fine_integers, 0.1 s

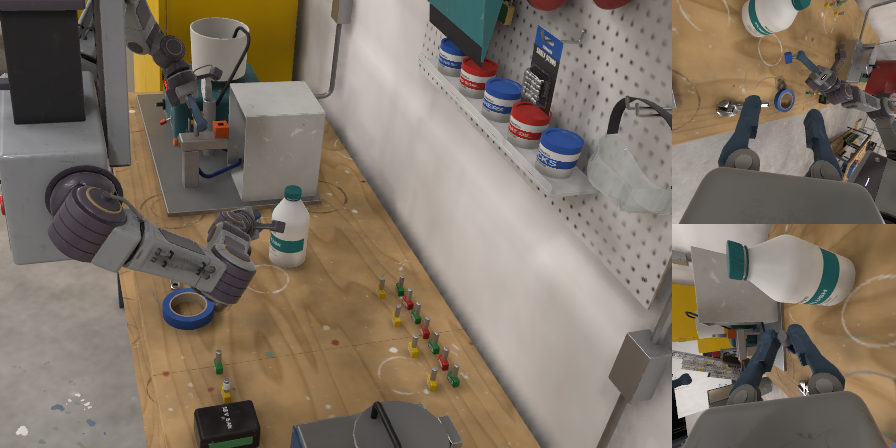R 412 181 161, 54 72 -44, 17 -60 -78, 10. L 320 375 316, 31 -61 -72, -15 -79 60, 49. Camera 16 -1242 1176, 32 76 -56, 94 -31 11
41248,18084,16133,-20970,1361,-7240,959,31995,37471,31571,24314,-544,4634,4878

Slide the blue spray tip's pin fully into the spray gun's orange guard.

39356,20235,18059,-18985,4454,-4690,28,31638,37128,28291,22288,593,4775,4718
